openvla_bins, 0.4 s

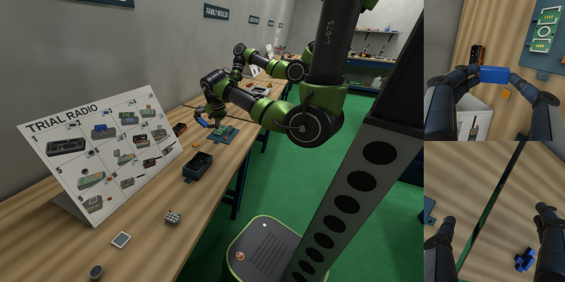R 79 -282 1119, -41 67 62, -11 -71 70, 126, tips 0 -75 146, 12 74 147, -12 74 147. L -35 -88 849, -43 29 85, 75 64 17, 45, tips 0 31 145, 12 -31 147, -12 -31 147. Base. Camera 478, 6 -85 -52

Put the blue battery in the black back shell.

128 128 128 128 128 128 255 128 128 128 128 128 128 128 128 128 127 147 96 85 141 208 61 128 128 128 128 128 128 128 128 128 128 128 128
